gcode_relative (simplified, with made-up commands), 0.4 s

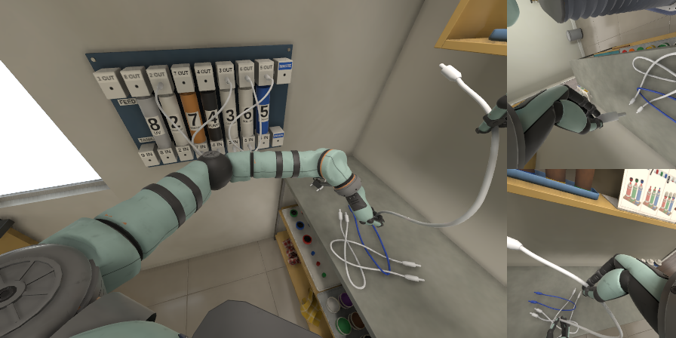R 408 -216 1385, 43 10 -90, 0 -99 -11, 0, tips 10 35 104, 15 38 104, 6 38 53. L 442 -192 1098, 40 -73 -55, 92 35 19, 2, tips 12 -31 105, 17 -47 106, 4 -44 106. Base. Head 20 40. Camera 87 26 1503, 70 26 -66, 34 -94 -1

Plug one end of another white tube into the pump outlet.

T1 G91 G1 X-29.8 Y30.8 Z8.7 A7.7 B6.0 C-16.5 S0.0
T2 G91 G1 X-0.5 Y60.0 Z36.9 A3.9 B8.3 C-7.9 S0.0
